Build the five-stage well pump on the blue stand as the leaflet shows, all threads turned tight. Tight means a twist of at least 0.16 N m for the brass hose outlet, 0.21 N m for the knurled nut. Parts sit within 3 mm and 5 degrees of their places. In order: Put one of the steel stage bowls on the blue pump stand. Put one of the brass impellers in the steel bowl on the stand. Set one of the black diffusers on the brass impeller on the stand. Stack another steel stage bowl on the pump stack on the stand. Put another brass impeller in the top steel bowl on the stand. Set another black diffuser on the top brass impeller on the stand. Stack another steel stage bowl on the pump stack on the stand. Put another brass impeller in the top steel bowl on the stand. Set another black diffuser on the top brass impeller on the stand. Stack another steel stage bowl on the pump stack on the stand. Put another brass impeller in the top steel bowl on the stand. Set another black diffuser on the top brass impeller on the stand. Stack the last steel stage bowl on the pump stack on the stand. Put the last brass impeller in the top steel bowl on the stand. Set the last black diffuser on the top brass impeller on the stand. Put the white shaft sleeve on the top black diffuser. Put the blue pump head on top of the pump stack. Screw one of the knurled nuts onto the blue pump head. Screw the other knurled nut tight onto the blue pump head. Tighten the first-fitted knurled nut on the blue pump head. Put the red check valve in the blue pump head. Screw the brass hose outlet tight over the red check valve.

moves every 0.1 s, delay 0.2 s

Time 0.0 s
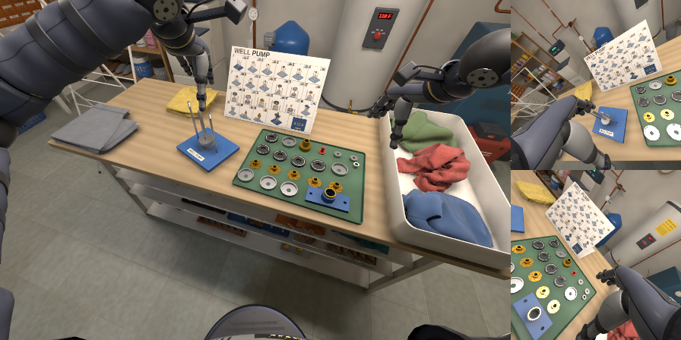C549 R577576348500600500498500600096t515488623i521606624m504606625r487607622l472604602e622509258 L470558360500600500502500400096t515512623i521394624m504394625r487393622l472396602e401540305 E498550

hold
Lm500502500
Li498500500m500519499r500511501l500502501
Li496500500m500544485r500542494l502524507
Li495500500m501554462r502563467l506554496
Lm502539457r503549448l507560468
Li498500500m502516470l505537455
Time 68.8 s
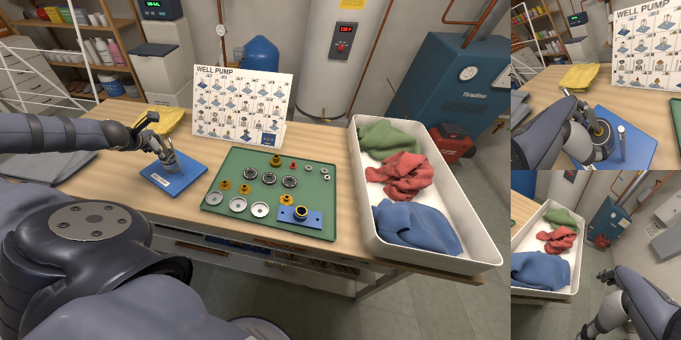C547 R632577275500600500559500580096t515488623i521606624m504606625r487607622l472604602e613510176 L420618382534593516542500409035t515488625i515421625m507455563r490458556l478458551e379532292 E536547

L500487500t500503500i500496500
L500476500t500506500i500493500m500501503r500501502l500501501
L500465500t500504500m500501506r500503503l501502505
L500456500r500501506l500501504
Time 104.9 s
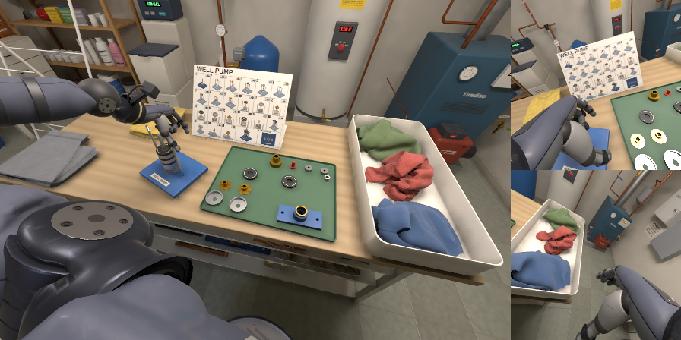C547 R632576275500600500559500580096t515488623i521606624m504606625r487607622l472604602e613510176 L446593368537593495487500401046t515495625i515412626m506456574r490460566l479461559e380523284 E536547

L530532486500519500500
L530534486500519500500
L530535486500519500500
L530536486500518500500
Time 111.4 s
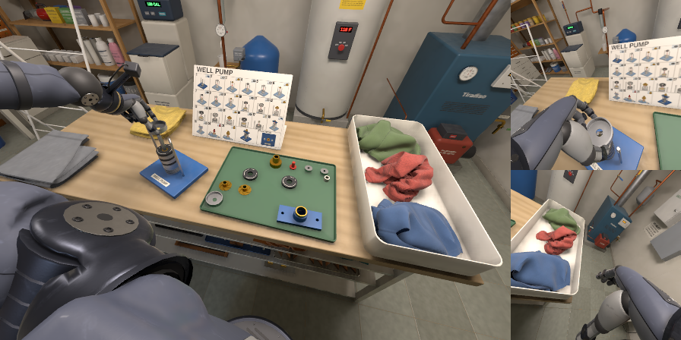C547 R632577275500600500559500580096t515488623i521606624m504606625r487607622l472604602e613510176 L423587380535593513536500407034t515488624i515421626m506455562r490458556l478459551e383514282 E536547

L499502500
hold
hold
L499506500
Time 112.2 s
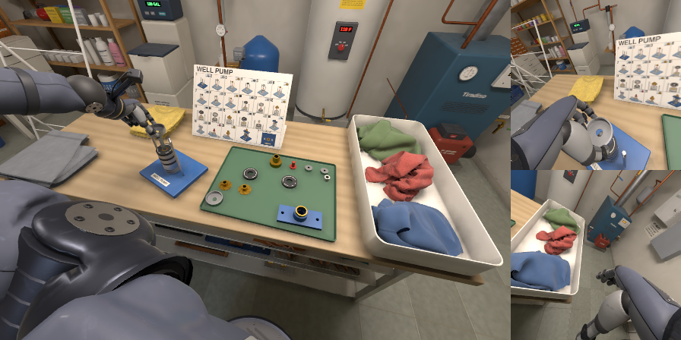C547 R632577275500600500559500580096t515488623i521606624m504606625r487607622l472604602e613510176 L420592381534593516542501409034t515488624i515421626m506455562r490458556l478459551e383515284 E536547

L500517499
L500521500
L500525500
L500522500
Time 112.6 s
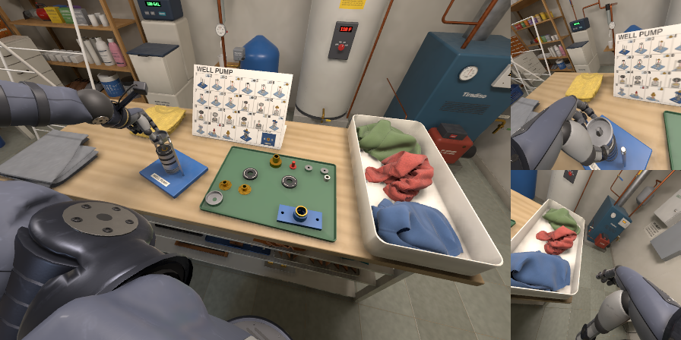C547 R632577275500600500559500580096t515488623i521606624m504606625r487607622l472604602e613510176 L420599381534593517542501409034t515488624i515421626m506455562r490458556l478459551e382519286 E536547

L500517500
L500511499
L500507499
hold
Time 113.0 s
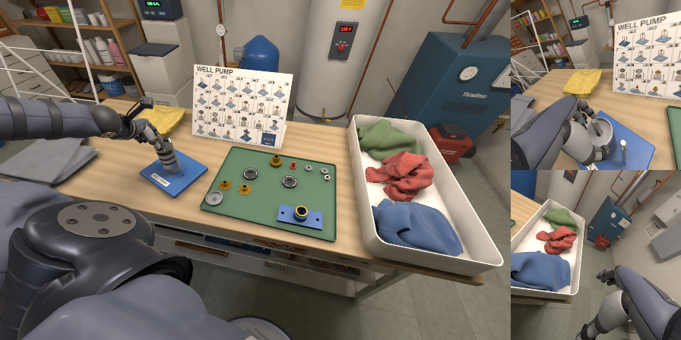C547 R632577275500600500559500580096t515488623i521606624m504606625r487607622l472604602e613510176 L420608382534593516542501409034t515488624i515421626m506455562r490458556l478459551e381524289 E536547

L500501500
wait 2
Lt500489499i501512499r500499500
L500500500t500496500i500504500
L500499500t500501500i500499500r500501500
L500497500t500502500i500498500r500501500
L500488500t500503500i500497500
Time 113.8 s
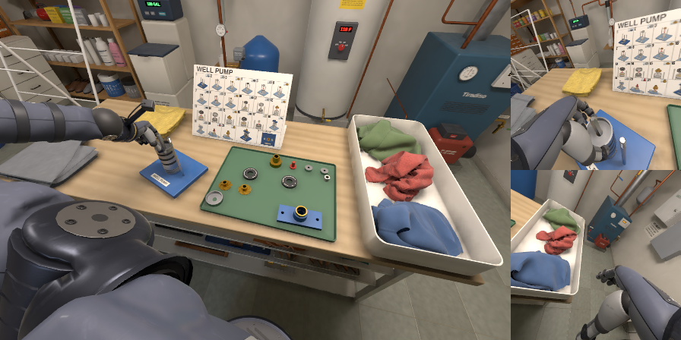C547 R632577275500600500559500580096t515488623i521606624m504606625r487607622l472604602e613510176 L420609382534593517542501409036t514488624i514420626m506455562r490457556l478459551e380526290 E536547

L500476500t500504500i500496500
L500465499t500505500i500493500m500501505r500500503l501502502
L501459499m500501506r500501503l500502505
L507457500500502500500t501502500i501497500m500500507r500501507l500501504
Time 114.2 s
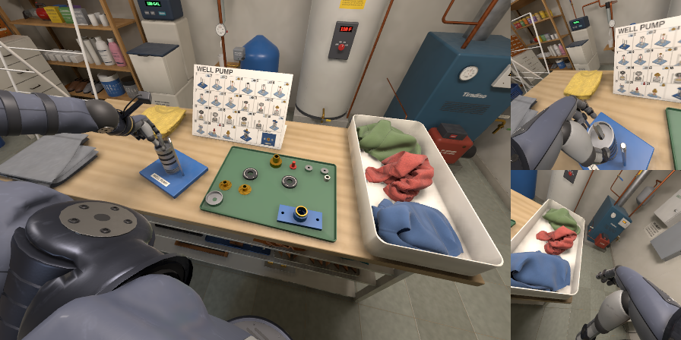C547 R632577275500600500559500580096t515488623i521606624m504606625r487607622l472604602e613510176 L420604382534593517542501409040t514491624i514417626m506455562r490458556l478459551e381522288 E536547

L516462502499505499500m500500506l500501506
L532480503499510499500m500500505
L545499503500514500500r500500502
L551511502500516500500m500500502r500500502l501500502
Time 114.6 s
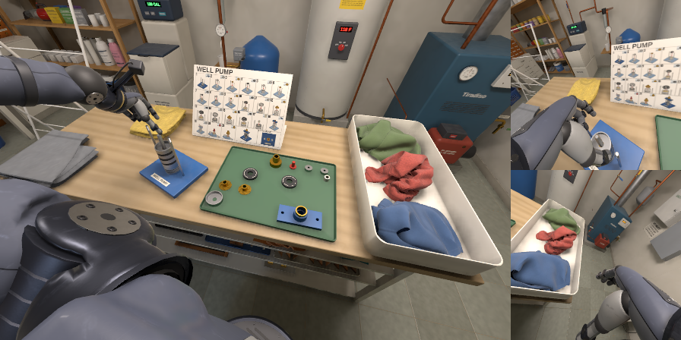C547 R632577275500600500559500580096t515488623i521606624m504606625r487607622l472604602e613510177 L425586382535593514538500407046t515495624i515412626m506456571r490459563l478461557e385513284 E536547

L550516500500516500500
L547521495500515500500
L543526490501514499500
L538532486501513499500
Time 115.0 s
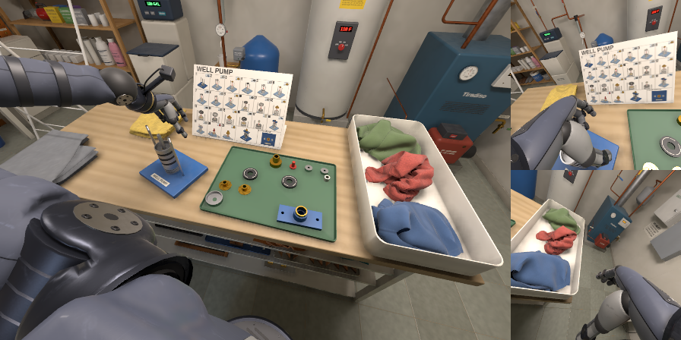C547 R632577275500600500559500580096t515488623i521606624m504606625r487607622l472604602e613510176 L446591381537593506516500401046t515495624i515412626m506456574r490459565l479461560e385518293 E536547

L534536483500512499500
L531538482500512500500
L530538481500512500500
L529538482500511500500
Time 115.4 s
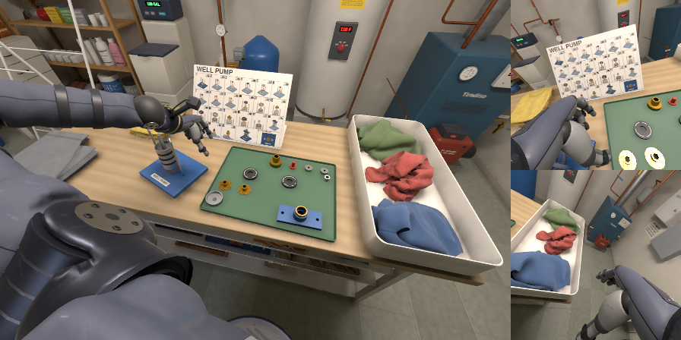C547 R632577275500600500559500580096t515488623i521606624m504606625r487607622l472604602e613510176 L462605375538593499497500400046t515495624i515412626m506456574r490459566l479461560e385528303 E536547

L528536482500510500500
L525532484500509500500
L521527487500508500500
L515520490500506500500
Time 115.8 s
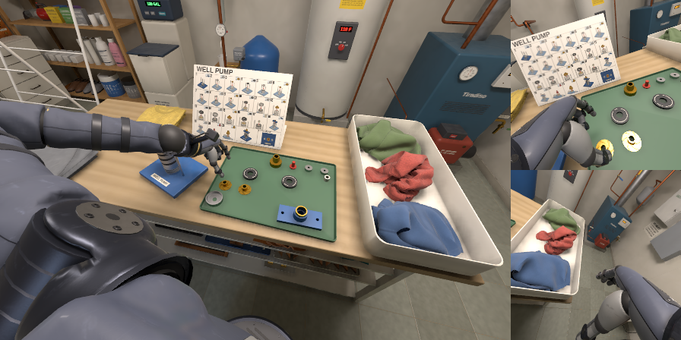C547 R632577275500600500559500580096t515488623i521606624m504606625r487607622l472604602e613510176 L473619368537593493482500402046t515495624i515412626m506456574r490459566l479461560e387540312 E536547

L511515492500504500500
L506508496
hold
hold
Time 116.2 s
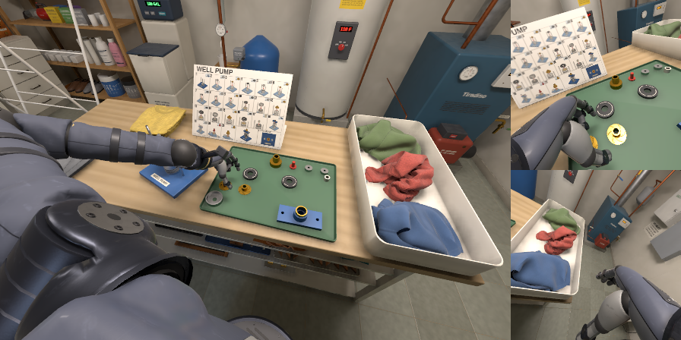C547 R632577275500600500559500580096t515488623i521606624m504606625r487607622l472604602e613510176 L481629362536593490472500404046t515495624i515412626m506456574r490459566l479461560e389548316 E536547

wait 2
L509507497500499500500t500492500i500507500
L517514495500498500500t500488500i500510500
L519517495500497500500t500489500i500510500
L514516496500497500500t500490500i500511500
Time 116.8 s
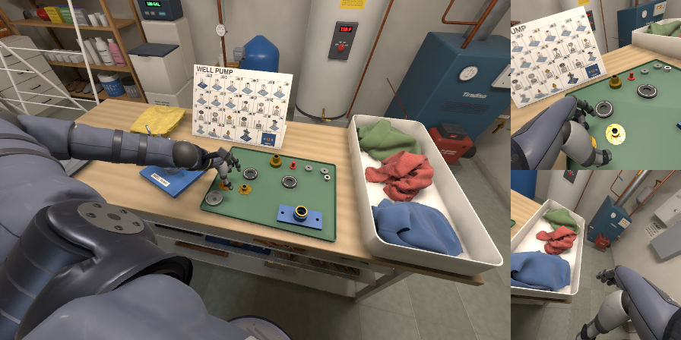C547 R632577275500600500559500580096t515488623i521606624m504606625r487607622l472604602e613510176 L482630362536593490473500404044t515493624i515413626m506456574r490459566l479461560e390551318 E536547

L508514497t500492500i500505500
L503512498t500498500i500506500
L501508499t500497500
Li500505499
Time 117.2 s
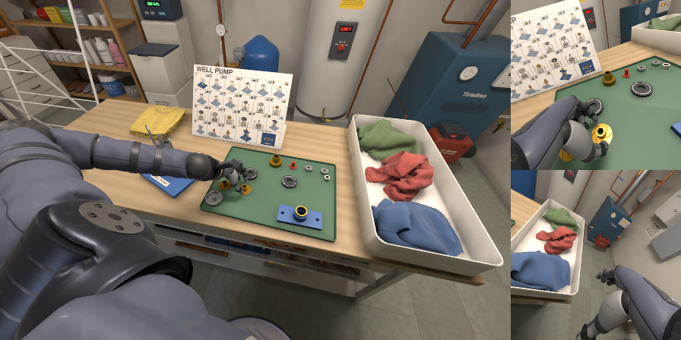C547 R632577275500600500559500580096t515488623i521606624m504606625r487607622l472604602e613510176 L488637360537593491476500403023t515480624i515426626m506456574r490459566l479461560e394559321 E536547

Lt500493499i500509498m500500498r500500499l500499498
Lt500499500i499500500m500501500r500500501l500499500
Lm500500501
Ll500500501
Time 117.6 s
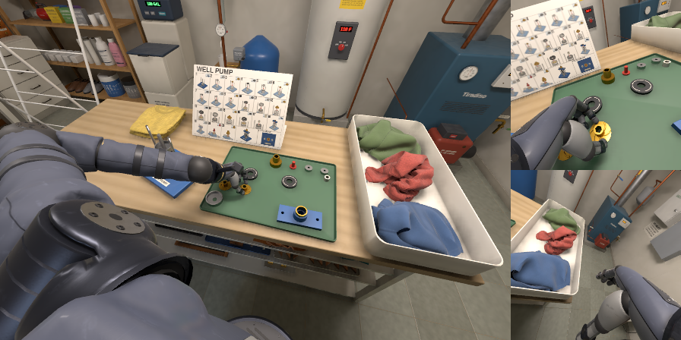C547 R632577275500600500559500580096t515488623i521606624m504606625r487607622l472604602e613510176 L489639360537593491476500403018t515477624i515431625m506456574r490459566l479461560e394561322 E536547

Lt500495500i501505500
hold
Lt500494500i500506500
Lt500496500i500505500
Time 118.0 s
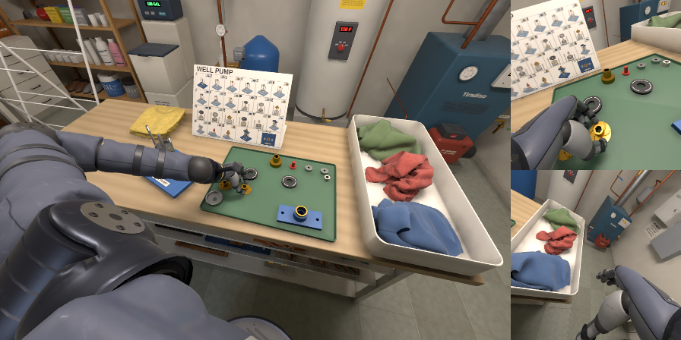C547 R632577275500600500559500580096t515488623i521606624m504606625r487607622l472604602e613510176 L489639360537593491476500403016t515475624i515431626m506456574r490459566l479461560e394561322 E536547

Lt500496500i500505500
Lt499500500i500502500
Lt500496498i501506498m500500499r500500499l500500499
Lt501491497i502510497m500500497r500500497l500500497
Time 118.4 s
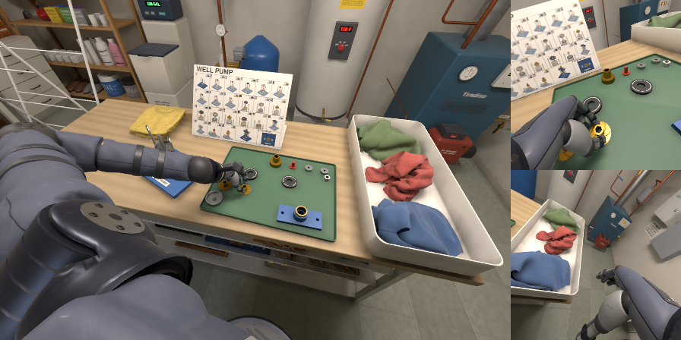C547 R632577275500600500559500580096t515488623i521606624m504606625r487607622l472604602e613510176 L489639360537593491476500403008t515470625i515437626m506456574r490459566l479461560e394561322 E536547

Lt501487496i502511496
Lt501488497m500500497r499500497l501500497
L500493500m500500497r499500497
L500481501m500500497r500500497l501499498
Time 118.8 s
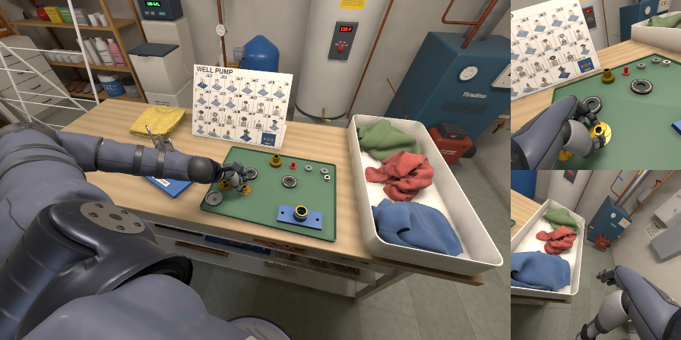C547 R632577275500600500559500580096t515488623i521606624m504606625r487607622l472604602e613510176 L489639360537593491476500403007t515469624i516439625m506456572r491459564l479461557e394561322 E536547

L498469503500499500500t502489497m500500497r500500497l500500498
L494462507500497500500
L489459515500496500500m500500497r500499497l500500498
L483460524500494500500
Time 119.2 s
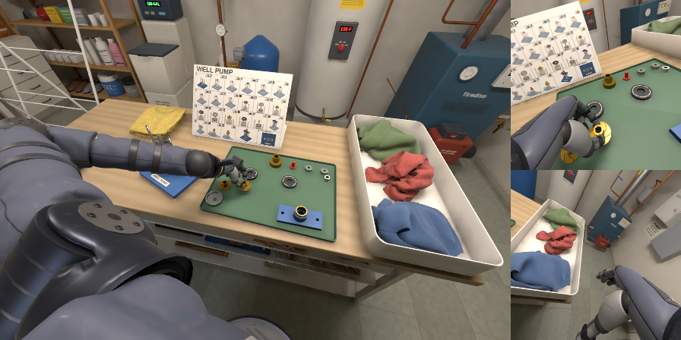C547 R632577275500600500559500580096t515488623i521606624m504606625r487607622l472604602e613510176 L488632361537593491477500403006t515469624i516439625m507456568r490460561l479460555e393557320 E536547

L477462531500492500500t503489497m500500497r500499498l500499498
L474464535500490500500
L473466536500490500500m500499498r500499498l500499499
L473466536500490500500
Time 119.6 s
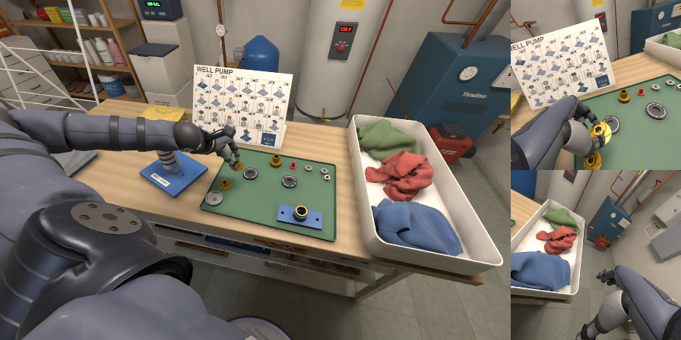C547 R632577275500600500559500580096t515488623i521606624m504606625r487607622l472604602e613510176 L482615370537593495486500401006t515469624i516439625m507456565r490459558l479460552e389548316 E536547

L472466535500490500500
L469467533500490500500
L463470526500489500500
L457473517500487500500e492486484
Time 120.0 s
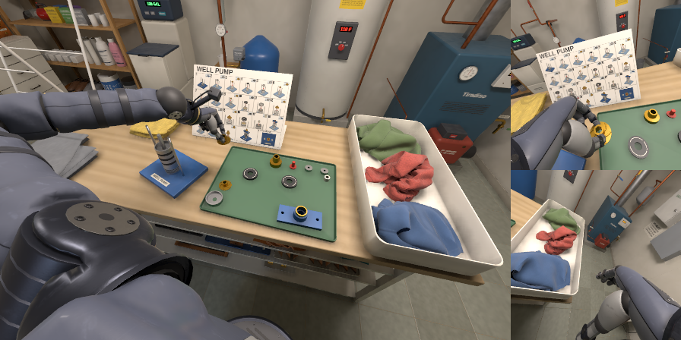C547 R632577275500600500559500580096t515488623i521606624m504606625r487607622l472604602e613510176 L470600386538593500501500400007t516469624i516439625m507455563r490458556l478459551e388543313 E536547

L451478504500486501500
L448485492501487501500
L448492483500488500500
L450496478500489500500
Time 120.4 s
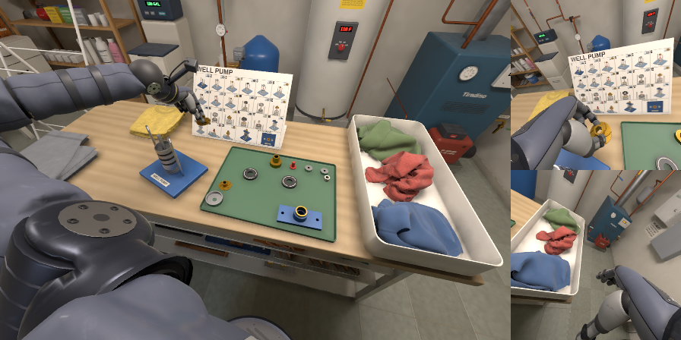C547 R632577275500600500559500580096t515488623i521606624m504606625r487607622l472604602e613510176 L452589394537593507519500402007t516469624i516439625m507455563r490458556l478459551e384537306 E536547

L455498477500490500500
L460499479500491500500
L469501484500493500500
L480505489499495500500
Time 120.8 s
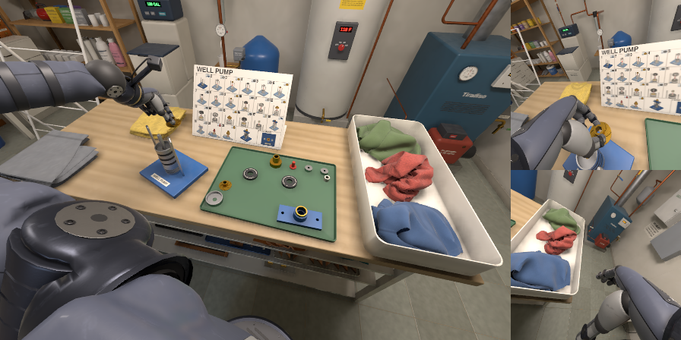C547 R632577275500600500559500580096t515488623i521606624m504606625r487607622l472604602e613510176 L431587386535593514535500406007t516469624i516439625m507455563r490458556l478459551e381524289 E536547

L489506494
hold
L499501500
hold
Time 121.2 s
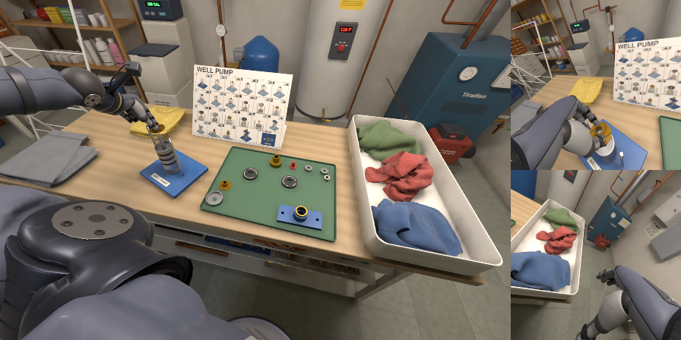C547 R632577275500600500559500580096t515488623i521606624m504606625r487607622l472604602e613510176 L421588381534593516542500409007t516469624i516439625m507455563r490458556l478459551e380521282 E536547

hold
L500503500500498501500
L500506500500495501500
L500508500500494500500
